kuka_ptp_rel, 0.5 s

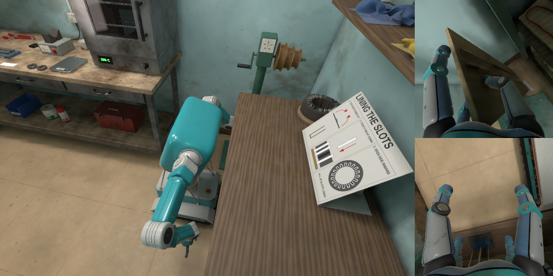R joints -26 92 -26 127 52 -46 18, 103 -470 358, -25 1 -97, 86 45 -22, 126, tips 0 -73 123, 72 0 123, 0 72 123, -72 0 123. L joints 41 29 -1 92 7 -63 110, 691 387 505, 78 16 -61, 13 -99 -9, 3, tips 0 5 122, 75 0 122, 0 -12 122, -89 0 115. Torso joints 93. Base. Camera 271 -837 1605, -11 70 -71, 98 19 3

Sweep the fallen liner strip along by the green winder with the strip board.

L: PTP_REL {A1 -0.48, A2 0.60, A3 -0.23, A4 0.78, A5 2.30, A6 0.36, A7 -1.74}
L: GRIP(0.0)
